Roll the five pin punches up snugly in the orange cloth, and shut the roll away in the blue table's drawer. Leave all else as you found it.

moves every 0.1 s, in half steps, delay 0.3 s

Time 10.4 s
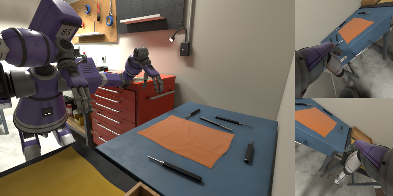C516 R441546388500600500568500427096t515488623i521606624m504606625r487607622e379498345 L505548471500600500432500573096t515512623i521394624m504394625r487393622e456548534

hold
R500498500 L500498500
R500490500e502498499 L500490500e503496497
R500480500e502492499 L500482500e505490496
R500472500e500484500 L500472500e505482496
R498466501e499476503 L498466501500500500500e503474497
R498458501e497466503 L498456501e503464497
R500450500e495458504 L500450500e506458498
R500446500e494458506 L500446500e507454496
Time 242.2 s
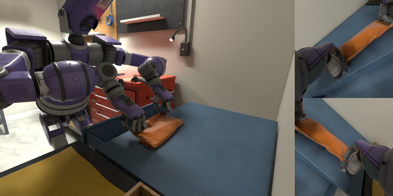C516 R489567375500600500587500451000t518538606i520552608m507545563r489544555e406519342 L517567419500600500423500564000t518462606i520449607m507455562r490457555e517517508

R498506500 L496506501
L500500500
hold
hold
hold
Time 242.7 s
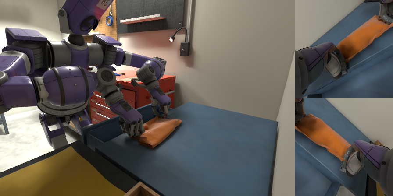C516 R488570376500600500587500451000t518538606i520552608m507545563r489544555e405522343 L516570420500600500423500564000t518462606i520449607m507455562r490457555e516519509

Ri501490494r500499501 Lt501490494i501510494m500500501r500500501
Rt501503497i500499497m499499504r501498504 Lt501497497i500501497m500501504r500501504
Rt500494500i498510500m499498507r501497507 Lt500506500i498489500m500501506r500502508
Rt499488501i497516500m500499507r501497507 Lt499512501i497484500m500502508r500501507
Rt499487503i497515501m500500506r500499506 Lt499513502i497484501m499501508r500501506
Rt500492502i499508501m500501504r500500504 Lt500507501i499492501r500501504
Rt500498499i500502500m500500504 Lt500502500i500498500m500499503
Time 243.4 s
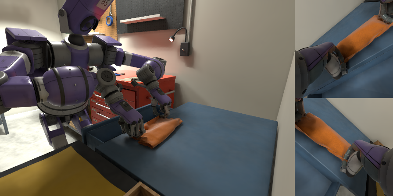C516 R488570376500600500587501451000t518536605i519557607m506543568r490541561e405522343 L516570420500600500423500564000t518465605i519443607m507456567r490459561e516519509

Rt500500499m500500502
R498496498 L500496502
R494488491 L506488509
R491478486 L511478514
R490470482 L516472515
R497464476 L524464509
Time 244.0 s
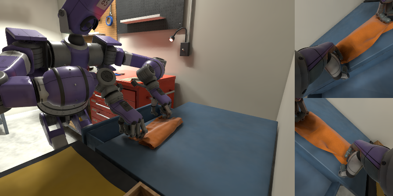C516 R488570376500600500587501451016t517526606i517568608m506544574r490540566e405522343 L516570420500600500423500564015t517474607i517432608m506456574r490460566e516518510

R508456463 L540454504
R520454453 L554452494
R538460447e507472496 L566462484
R545476451e519478502 L564476476
R539486461 L554486476
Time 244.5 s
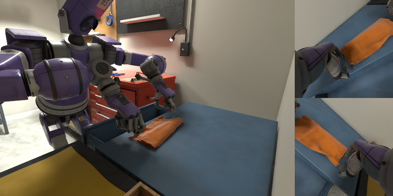C516 R487562370500600500587501451016t517526607i517568608m506544574r490540566e401518341 L521562423500600500423500564015t517474607i517432607m506456574r490460566e516514514

R527492474 L537492484
R512496487
L504498499
hold
hold
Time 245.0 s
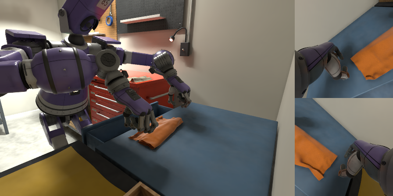C516 R496556359499600501587501451016t517526607i517568608m506544574r490540566e405513341 L536556418500600501423499564015t517474607i517432607m506456574r490460566e517512510

R500502500 L500502500
R500504500 Le500492500
L500502500
Re497492503 Le498488500
Re497486503 Le496486501
R500500500e497482505 L500500500e496480501
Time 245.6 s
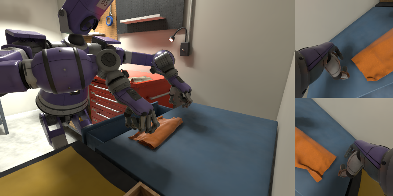C516 R496556359500600500587501451016t517526607i517568608m506544574r490540566e405513341 L536556418500600501423500564015t517474607i517432607m506456574r490460566e517512509

Re497484505 Le496482501
Re495480507 L500502500e494478499
Re496476509 Le494474499
R500504500e496476511 Le493472497
Re496476511 L498504500e491472498
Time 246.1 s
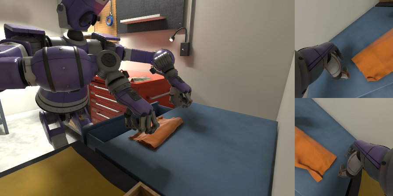C516 R496556359499600500587501451016t517526607i517568608m506544574r490540566e404510342 L536556418500600500423500563015t517474607i517432607m506456574r490460566e517508510

Re497472513 L500502500e491470498
Re497472515 Le491470496
Re498472517 L500502500e489468494
Re496468519 Le489466494
R498502502502500500500e498468521 Le486468493
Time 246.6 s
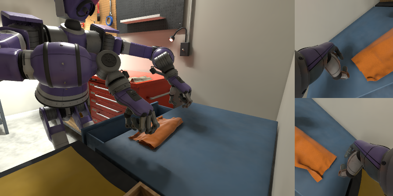C516 R496556359499600500587501451016t517526607i517568608m506544574r490540566e403503345 L536556418500600500423500564015t517474607i517432607m506456574r490460566e515500509

Re499468523 Le484468493
R500502500e500466527 Le484466491
R500502500e500466529 Le481466490
Re501466533 L500500500e479466488
R500500500e500472531 Le479472490
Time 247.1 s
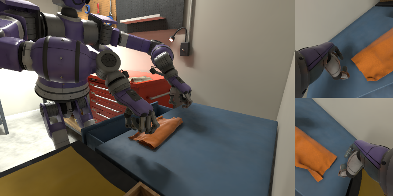C516 R496556359499600501587501451016t517526607i517568608m506544574r490540566e403495349 L536556418500600500423500564015t517474607i517432607m506456574r490460566e511492507

R500498500e502478526 L500498502e482478492
Re500484520 L498500502e486484493
R500494498e499484516 Le489486494
R500496500e501490512 L500496500
Re499494506
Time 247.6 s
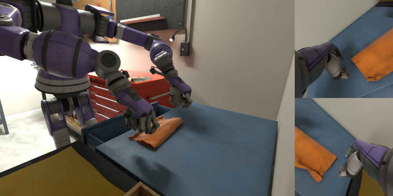C516 R496556359499600502587501451016t517526607i517568608m506544574r490540566e403487357 L536556418500600501423499564015t517474607i517432607m506456574r490460566e507484505

hold
L502496498
hold
hold
hold
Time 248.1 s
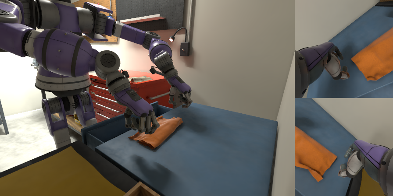C516 R496556359499600501587501451016t517526607i517568608m506544574r490540566e403485360 L536556418500600501423499564015t517474607i517432607m506456574r490460566e505482504

R504506511498502498500t499496500i499503500 L488504492t500503500i500497500
R509516525498506498500 L474514483
R514526538498508498500t500497500 L462526476500498500500
R516532537498508498500i500501500 L460534474
R512542528 L469540480498498498500
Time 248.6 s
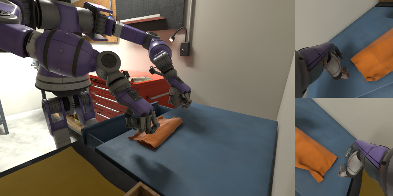C516 R496557360500600501587500450018t517524607i517570608m506544574r490540566e403485360 L534557417500600500423500564017t517476606i517430607m506456574r490460566e505482503

R505546515498502500500 L484546491i499500500
R501538504 L496540499
R500530502 L498532498500500500500
R502524500 L502522500
R500520500 L502518500
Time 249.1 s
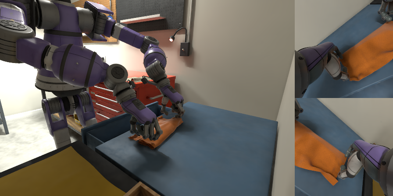C516 R499567367500600499584499447021t517522607i517571608m506544574r490540566e408492366 L527567413500600500422501562020t517477607i517429607m506456574r490460566e502489498

R500512500 L500512500
hold
Li500499501
hold
Rt500503500i500498501 Lt500497500i500502501
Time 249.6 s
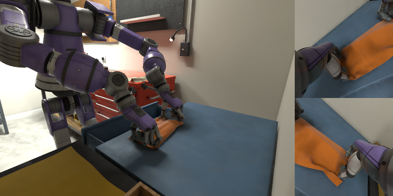C516 R499572367501600499585499447021t517522606i517571607m506544574r490540566e409495369 L527572412501600500422501562020t517477607i517429607m506456574r490460566e501492497

R500506500t500505500i500496501 L500506500t500495500i500504501
R500508500 L500508500i500504501
Ri500496501 Li500504501
Rt500502500i500496501 Li500504501
R496508501i500500501 Lt500499500i500504501
Rt501502500 Lt501498500i500499501
Rt501503500 Lt501497500
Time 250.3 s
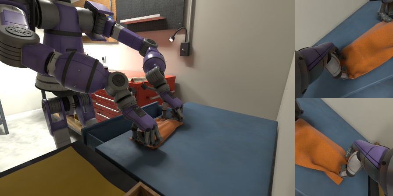C516 R500572367501600499584498447014t517527606i517568607m506544574r490540566e409495369 L527572412501600499422501562013t517473607i517433607m506456574r490460566e501493497

Lt500497500
Rt500503500 Lt500497500
Ri500501501 Lt500497500
hold
Rt500502500 Lt500498500
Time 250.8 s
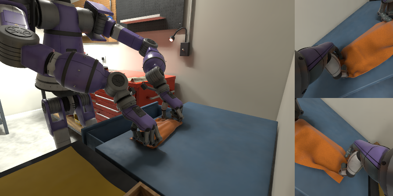C516 R499572367501600499584498447011t518530606i517568607m506544574r490540566e409495369 L527572412501600499422501562010t518470606i518434607m507456574r490460566e501493497

hold
Lt500498500
hold
Rt501503498i501495499m500500499r500500499 L500508502t500500499i500502500
Rt501510495i502488496m500500497r500500497 Lt501493496i501509497m500500497r500500497
Rt502516492i503483493 Lt502486492i503515494
R498506500m500500497r500500497 Lt502485492i503515494m500500497r500500497
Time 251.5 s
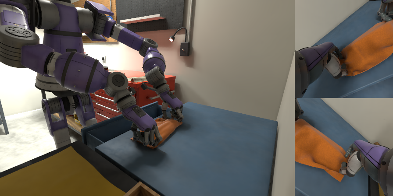C516 R499572367501600499584498447008t518533606i518568606m506544574r490540566e409495369 L527572412501600499422501562005t518466606i518434606m507456574r490460566e501493497

R498506500t501510495i501490497m500500497r500500497 Lt502488494i502511496m500500497r500500497
Rt501510495m500500497 Lm500500497r500500497
R498508498t501510495i502489497m500500497r500500497 L500506502t501488494i501511496m500500497r500500497
Rt501512494i502488495m500500497 L500508502t501487493i501512495m500500497r500500497
R498510498t501513493i502487494m500500497r500501497 Lt501486492i500513494m500500497
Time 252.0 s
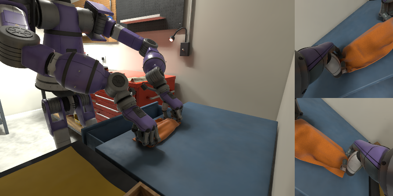C516 R500572367501600499585499447000t519542602i519559604m506544569r490540561e409496369 L527572412501600499422501562000t519459603i520442604m507456570r490460562e501493497

Ri502486494m500500497 L498510500t501486491i500514494m500500497r500499498
Rm500500497 L501510504m500500497r500499498
Rm500501498r500501499
Rt501514492 Lt502485491m500499498r500499499
Ri501486493m500501499r499501499
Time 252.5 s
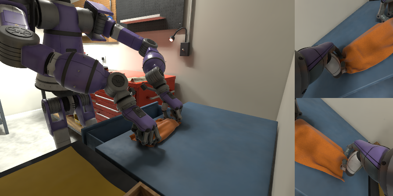C516 R500572367501600499584498447000t520542603i522558605m506544565r490541557e409495369 L527572412501600499422501562000t518458604i519442605m507456565r490459558e500493496

Rr499501499 Lr500498499
hold
hold
R497498497 L505496503
R499484496 L504484501
R503474495 L506472499i503515492
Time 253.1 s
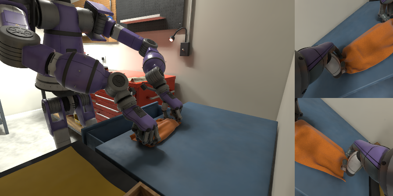C516 R500572367501600499585498447000t518542603i519558605m506545563r489543556e409495370 L527572412501600499422501562000t518458604i519442605m507455563r490457556e500493496

R505464495t502515490i503485492 L505464495t503484490
R507462496t502516490 L507462494t503484489i503515492
R509462496 L509462494t503483489
R513462493i503485491 L513460493
R511460494i503484491 L511460494i503515491
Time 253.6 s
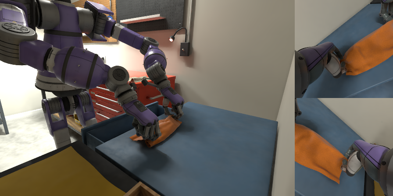C516 R500566366501600499585499447000t518542605i519557606m506545563r489543556e409493368 L528566411501600500422501562000t518459605i519443606m507455563r490457556e502491497

R509454496t502517489 L507454494
R506454499i503484490e502472489 L503454495i503516490e509472502
R504460499i503484490e502474489 L503458497
R502466500i503483489e500480492 L502466498
R500480500 L500482500
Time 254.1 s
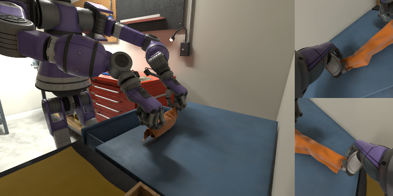C516 R503555365500600499585499447000t518542606i519557607m506545563r489543556e410488366 L531555410501600500422501562000t518459606i519443607m507455563r490457556e504486498

hold
Rt503518487
hold
hold
hold
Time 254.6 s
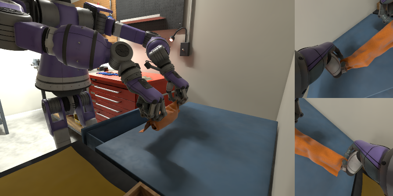C516 R504550365500600499584499446000t518542606i519557607m506545563r489543556e410484364 L531550409500600500422500562000t518459606i519443607m507455563r490457556e505482498

hold
hold
hold
hold
hold
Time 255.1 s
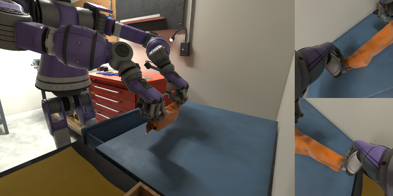C516 R504550365500600499585499447000t518542606i519557608m506545563r489543556e410484364 L531550409500600500422500562000t518459606i519443607m507455563r490457556e505482498

hold
hold
hold
hold
hold
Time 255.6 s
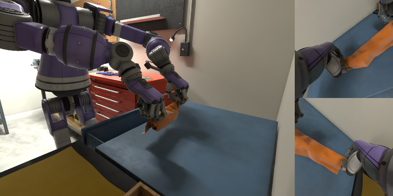C516 R504550365500600499585499447000t518542606i519557607m506545563r489543556e410484364 L531550409500600500422500562000t518459606i519443607m507455563r490457556e505482498

hold
hold
hold
R490500512500502500500 L492498512500502500500
R479500527 L485498526
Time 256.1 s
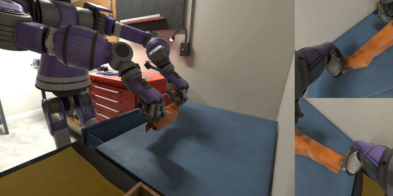C516 R504550365500600499585499447000t518542606i519557608m506545563r489543556e410484364 L531550409500600500422500562000t518459606i519443607m507455563r490457556e505482498

R465500544502504500500 L474498540500504500500
R457500556502504500500 L466498550500506500500
R450500564502506500500e479508490 L460500560500506502500
R447500569500506502500e484506493 L458500562500506502500
R446500571500506502500e487510497 L459500564500508502500
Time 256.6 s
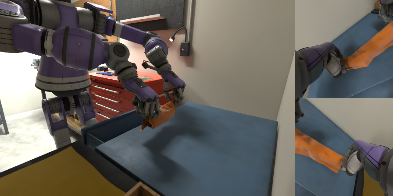C516 R499550372500600500583499445000t518542606i519557608m506545563r489543556e408485363 L527550415501600500423501564000t518459606i519443607m507455563r490457556e505482503

R444502573e488516501 L457502565500508500500
R444502573502506500500e493518504 L457504565500508502500
R446506571502506502500 L458506562500508502500
R452524564500504502500 L463524557500506502500
R462546551500504502500 L469544548500504500500
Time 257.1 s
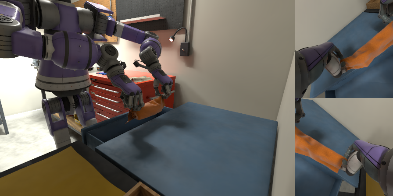C516 R485550390501600500581499441000t518542606i519557608m506545563r489543556e403489362 L516550431501600500427501569000t518459606i519443607m507455563r490457556e503480519

R475566534 L480566529500504500500
R487578517e496536521 L489576515e494526493
R495584505e496534521 L495584505
R498584500e495534524 L498584502
R497584503e495536526 L497586503
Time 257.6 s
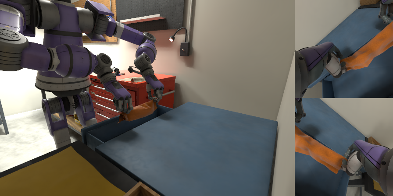C516 R475561403500600500579500438000t518542606i519557608m506545563r489543556e402497366 L509561443500600500431500572000t518459606i519443607m507455563r490457556e498481530

R497580503e497532525 L497580503
R495570503e497528523 L495568505500500500500
R493556506502500500500e496524521 L493554508500500502500
R486536511502500502500e495516513 L485536514503500503500
R478524519505500505500 L478524519505500505500
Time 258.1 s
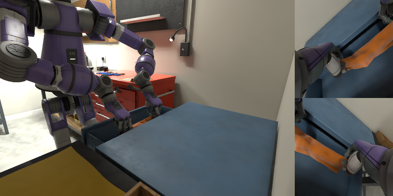C516 R474583404499600500579501438000t518542606i519557608m506545563r489543556e402506372 L508583443500600500431500572000t518459606i519443607m507455563r490457556e497491524

R472518522506500507500 L472518522505500505500
R474518520506500509500 L474516522508500507500
R477520517508500510500 L478520519510500510500
R481524516511500512500 L483524516511500512500
R484526512511500512500 L486526513510500510500
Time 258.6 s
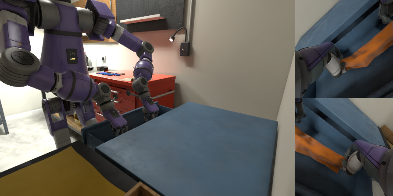C516 R470591408496600504578506438000t518542606i519557608m506545563r489543556e400510376 L503591448496600504431495572000t518459606i519443607m507455563r490457556e495496523

R488528509508500510500 L488526511510500508500
R489526506506500509500 L491526508508500509500
R491520506505500505500 L493522508506500507500
R495512503503500503500 L497512505
L498504502502500502500
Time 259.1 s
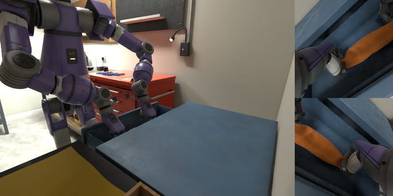C516 R465598412486598511577518439000t518542606i519557607m506545563r489543556e400513377 L498597452488598513432482571000t518459606i519444606m507455563r490457556e495497521

hold
hold
Li503515491
Rt501511492i502489493m500499503r501499502 Lt501490492i501510494m500500502r500501502
Rt500497499i500501498m500499506r501499505 Lt500503499i500498499m500501506r500501505
Rt499486501i498510500m500498508r501497507 Lt500514502i499489501m500503509r500504507
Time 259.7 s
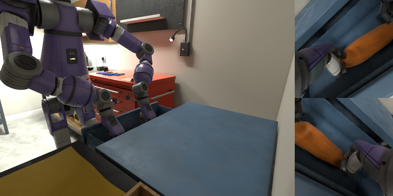C516 R464600413484598513577521439000t518542606i519557607m506545563r489543556e400514379 L498600453485598515432479570000t518459606i519444606m507455563r490457556e495498520

Rt498484501i496512501m500499508r500498507 Lt499515501i498488502m500501508r500502508
Rt499486501i497510501m500500506r500499505 Lt499513501i498490502
Rt499495500i498504500r500500503 Lt499505500i499497501m500499503
Ri499500500 Lt500501500
R500500498t500501500
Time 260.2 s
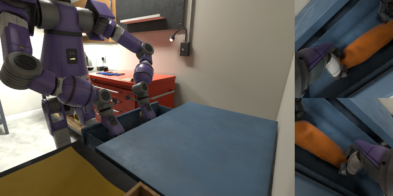C516 R464600413484598513577521439012t517528607i518567608m506543572r490540564e400514379 L498600453485598515432479570012t517472607i517433607m507457572r490460564e495498520

R497496495e500492490 L505496505
R492488490 L508490509500500498500
R493480487497498497500 L510482510497500497500
R496472489494498493500 L512474508494500493500
R500458490489496486500 L511460504487498488500
R503440485485494479500 L513444503482498481500
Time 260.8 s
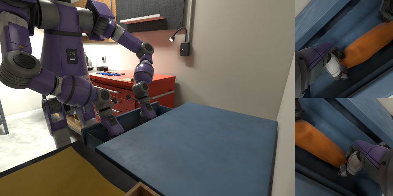C516 R463599412484598513577521439015t517526607i517568608m506543574r490540566e399512377 L498599454485598515432479571015t517475607i517432608m507457574r490460566e495497521

R502422483483494477500e481474467 L509428502475500477500
R498410480485496479500e482468463 L501418504472502473500
R495400478488496482500e481462461 L489418506474504475500
R491394477491498486500e481460461 L481424506475506477500
R491400479492500490500e487462466 L482442504480506484500
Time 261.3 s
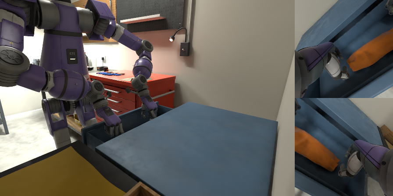C516 R463586408497600503581504441015t517526607i517568608m506543574r490540566e395509371 L502587454498600502430497572015t517475607i517432608m507457574r490460566e493493531

R492412483492500491500e490466473 L489462504487504488500
R496440489495500495500e494476483 L494482501
R498458490497500497500e496482489 L498492500497500497500
R497482495
hold
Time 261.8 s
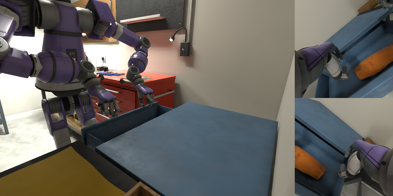C516 R462561402510599494581489443015t517526607i517568608m506543574r490540566e390499362 L499570455515597483435522572015t517475607i517432608m507457574r490460566e490486542

hold
hold
L481502508498502498500t501495500i501505500
L457504520495502495500
L430506534490504492500t500496500i501505500
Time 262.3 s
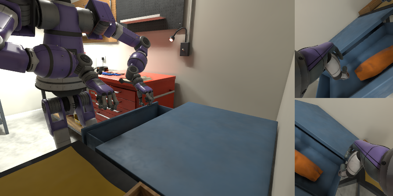C516 R462555401511599493581487443015t517526607i517568608m506543574r490540566e390497360 L499569455516597482435524572015t517475607i517432608m507457574r490460566e489486543

L409506542488504490500t500498500i501505500e480512519
L396506547487506488500i500505500
L391506546485506489500t500498500i500505500
R502498500 L391514546485506489500t500497500i500505500
L397524545488504490500t500496500i501506500
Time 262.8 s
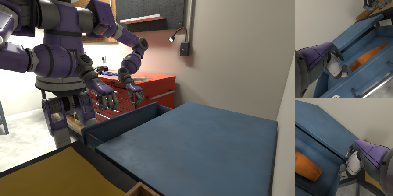C516 R462556401511599493581487443015t517526607i517568608m506543574r490540566e390497360 L484570462522594475439533572007t518469607i518439608m507457574r490460566e486488546

L421550531493504495500t500496500i501506500
L452574514500502502500t500496499i501505499e477554478
L478588503508502507500e485552468
L489592498510500508500t500497500e487548466
L495588497510500508500t500497500
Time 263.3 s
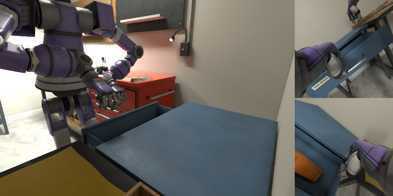C516 R462555401511599493581487443015t517526607i517568608m506543574r490540566e390497360 L460577472527590465445544571000t518465607i519447608m507457574r490460566e477498549

L498578492510500506500t500496500
L508554488507500505500t500495500
L519530482505500503500t500499499
L529512475t500498498i500503498m500500498r500500498
L535504472m500500497r500500497
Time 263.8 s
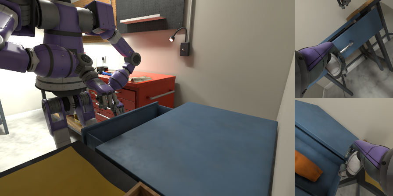C516 R462555401511599493581487443015t517526607i517568608m506543574r490540566e390497360 L458599471522593472443536574000t518461607i519448608m507457574r490460566e473510541

L550502458m500500497r500500497
L566500445m500500497r500500497e527496474
L580498434m500500497r500499498e532494467
L585498430e531496463
L585498428t500498499r500499499e528496461
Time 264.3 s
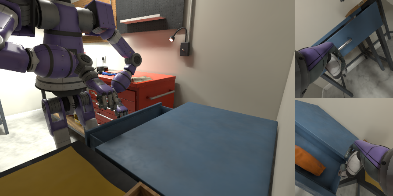C516 R462555401511599493581487443015t517526607i517568608m506543574r490540566e390497360 L466602463521594473443534574000t517461606i519450607m507457571r490460563e474512537

L583498431e526498460
L573498439i500501500
L561498450
L548498459i500500499
L541498464t501498499
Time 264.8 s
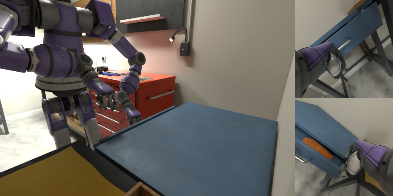C516 R462555401511599493581487443015t517526607i517568608m506543574r490540566e390497360 L487602446521594473442534574000t517461606i519450607m507457569r490458561e481511527

L535498472
L528498478
L519500484t500499499
L515500486
Le508498488
